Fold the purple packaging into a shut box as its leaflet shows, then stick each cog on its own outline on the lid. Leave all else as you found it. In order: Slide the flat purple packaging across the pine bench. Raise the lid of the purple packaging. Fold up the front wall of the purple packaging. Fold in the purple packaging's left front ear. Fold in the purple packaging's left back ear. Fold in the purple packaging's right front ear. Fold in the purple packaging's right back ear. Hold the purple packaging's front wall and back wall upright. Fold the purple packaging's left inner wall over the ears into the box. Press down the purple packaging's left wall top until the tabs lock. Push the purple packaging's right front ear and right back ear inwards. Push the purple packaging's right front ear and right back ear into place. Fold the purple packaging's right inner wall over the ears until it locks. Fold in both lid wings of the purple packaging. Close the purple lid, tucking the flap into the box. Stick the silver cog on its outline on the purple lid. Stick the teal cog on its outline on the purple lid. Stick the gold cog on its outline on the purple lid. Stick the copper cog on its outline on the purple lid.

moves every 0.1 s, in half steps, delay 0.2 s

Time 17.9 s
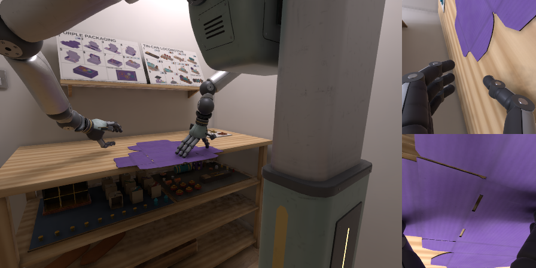C511 R496570478477597513439497421126t500398625i523603628m500601630r477601630e567455494 L401551477531543585486590460045t500532645i523469647m500469647r477469647e406474357

R508502499494500503500t500502502
R506496499489504508500
R499496504491512505500
R491504509496518501500i500503498
R493514505501514494500i500505497
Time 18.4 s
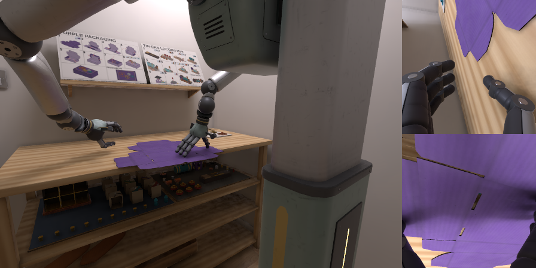C511 R496569478475596510438492422126t500397625i523598632m500601630r477601630e570454495 L401551477531542585486591460045t500532645i523469647m500469647r477469647e406474357

R500520500502504488500e456506490
R504518497499498490500
R506512497498494498500
R510512497498492500500
R510512497498490500500
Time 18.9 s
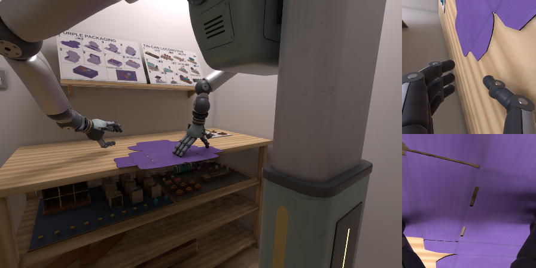C511 R495570479483598512432497427126t500397624i523604627m500601630r477601630e563455493 L401551477531542585486591460045t500532645i523469647m500469647r477469647e406474357

R510512499498490500500i500496503m500502499
R510510499498490502500
Rt500503503i500495504m500501499
hold
Ri500495504
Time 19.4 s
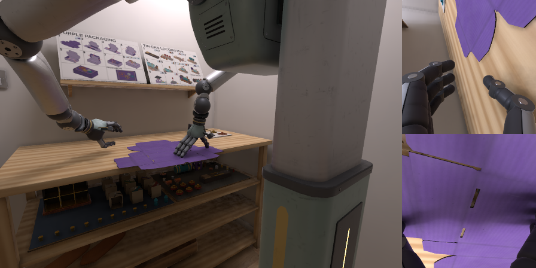C511 R495570479483598511436497424126t500397624i523604627m500603628r477601630e564454493 L401551477531542585486591460045t500532645i523469647m500469647r477469647e406474357

hold
R508512501500496500500i500494504 L504500501
R506508501504496499500 L509504509
R506506501508496499500 L513510518500502500500e510508529
R508504501514496498500t500504503i500494504 L516514524500504500500e514510538
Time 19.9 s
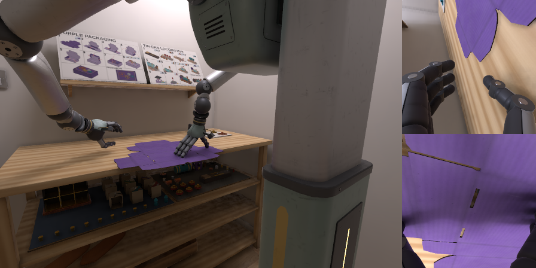C511 R495570479482598511436497423126t500397624i523604627m500602629r477601630e564454493 L401551477531542585486591460045t500532645i523469647m500469647r477469647e406474357

R508502501516496498500 L518516526500504500500
R508502501516496496500 L519516523500504500500
R508502501516498496500t500502502i500494504 L517512520500504502500
R508502501514498496500 L510506513
hold
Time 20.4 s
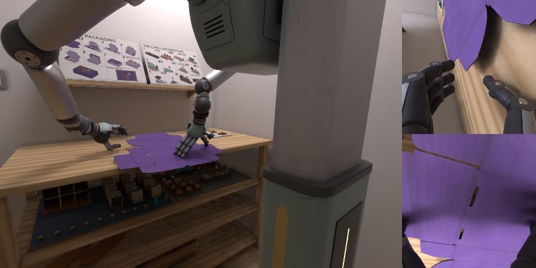C511 R495569479483597519437504422126t500399626i523603628m500602629r477601630e561454493 L405556483534542584484591461045t500532645i523469647m500469647r477469647e410477365

Rt500501501r500502499
Rr500502498
Rr500501499
Rt500501500
Rt500500499i500496503
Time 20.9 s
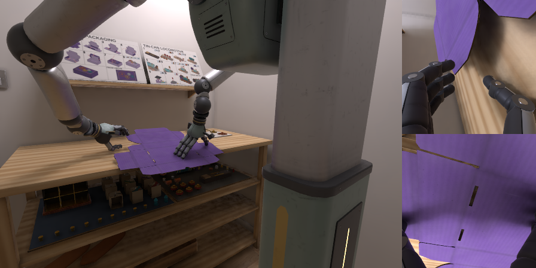C511 R495569478483596522437506422126t500399626i523601629m500602629r477602629e560454493 L406556484534542584484591461045t500532645i523469647m500469647r477469647e411478367

L500498500
Rm500502499
Rt500499500
hold
Ri500496503m500499501
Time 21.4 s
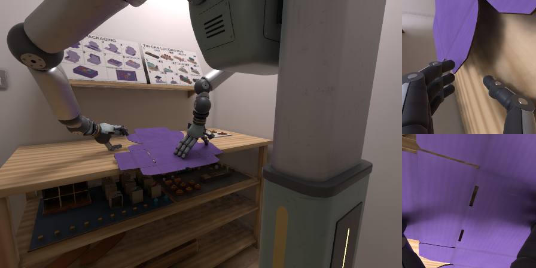C511 R495569478483596522438506422126t500399625i523602629m500604628r477602629e560454493 L405556484534543584484591461045t500532645i523469647m500469647r477469647e411478367

Rm500498501
L515496506
L538494515500498500500
L554492525
Rr500502499 L559494530
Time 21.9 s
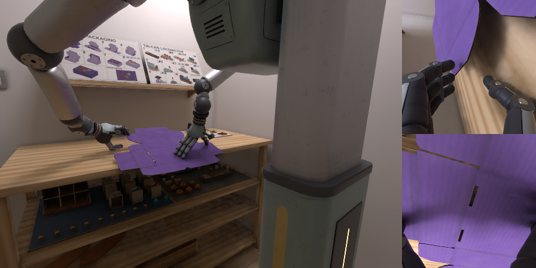C511 R495569478483596522438507422126t500397625i523602629m500603628r477602629e560454492 L407556485534542584484591461045t500532645i523469647m500469647r477469647e411478367

Ri500497502 L559496532
L559498532
R507508503502500500500r500499500 L557498530
R507512503501500504500r500498500 L553500529e514506528
R507514503497500507500r500499500 L543498518500506502500e510500525
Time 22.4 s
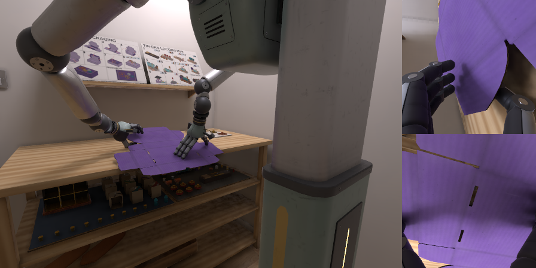C511 R495569478482596522438506422126t500397625i523602629m500602628r477604628e560454492 L423555494534542584484591461045t500532645i523469647m500469647r477469647e412479370

R507518503495500509500 L524496501505514507500e504496516
R506520501495500511500i500498502r500503498 L515496490510522511500
R506520501495498511500 L514496484510526511500
R508520499497498510500t500502502 L512496482512528510500
R508518499502500512500 L511496480514530510500
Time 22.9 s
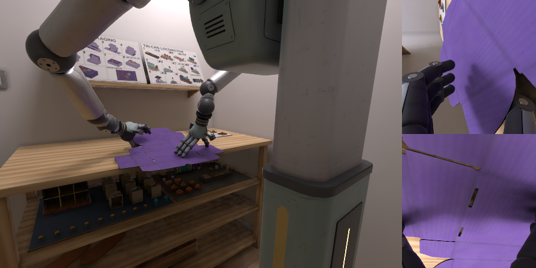C511 R495570479475595518437498422126t500396624i523602628m500602629r477602629e566455494 L431556495541541581474591467046t500533645i523469647m500469647r477469647e414479374

R508518499504498512500e535526501 L511498478516530512500t500498500
R508518497504498514500e540536498 L513496478518528514500
R506518499504500514500i500496503e538532499 L515496478520528513500t500497500
R506518499504500514500t500503502 L515496478520526515500
R506518499506502515500 L515496476523524519500t500496500
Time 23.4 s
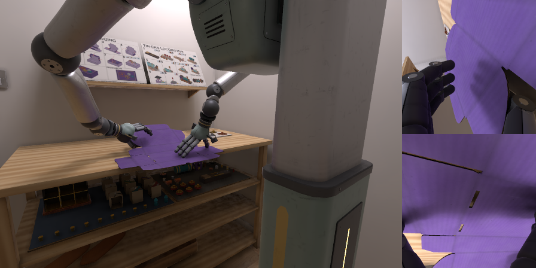C511 R495570479466592521439495421126t500396624i523603628m500602629r477603628e574458495 L434555489558535573458590491047t500534645i523469647m500469647r477469647e415479376

R506518499506502515500i500496503e536530497 L515496476523522521500
R506518499506500515500e538532495 L513492476523520523500
R506518499506502515500t500503502e537534493 L515486476524520527500t500496500
R506520499504502514500e533534491 L515480476526520527500t500496499
R506520499504502514500t500503503i500495504e529530492 L513482478526518525500t500495499
